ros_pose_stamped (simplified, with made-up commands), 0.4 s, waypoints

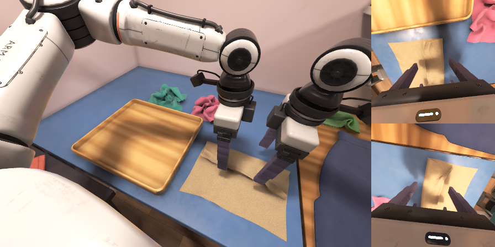R 448 -3 59, 4 10 -99, -99 -12 -6, 105. L 436 88 58, 7 -9 -99, 99 13 5, 105. Base. Head 32 42. Camera 141 44 399, 63 39 -67, 53 -85 0
right_pose: {position: {x: 0.4476, y: -0.0028, z: 0.0591}, orientation: {x: -0.749, y: 0.660, z: 0.018, w: 0.053}}
right_gripper: {position: 0.1055}
left_pose: {position: {x: 0.4359, y: 0.0883, z: 0.0580}, orientation: {x: 0.661, y: 0.749, z: -0.013, w: 0.056}}
left_gripper: {position: 0.1051}
base: {forward: 0.0000, left: 0.0000, turn_left: 0.000}
head: {pan: 0.558, tilt: 0.733}

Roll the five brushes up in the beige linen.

right_pose: {position: {x: 0.4558, y: 0.0024, z: 0.0600}, orientation: {x: -0.748, y: 0.661, z: 0.045, w: 0.042}}
right_gripper: {position: 0.1053}
left_pose: {position: {x: 0.4456, y: 0.0857, z: 0.0596}, orientation: {x: 0.662, y: 0.747, z: -0.042, w: 0.046}}
left_gripper: {position: 0.1049}
head: {pan: 0.561, tilt: 0.733}
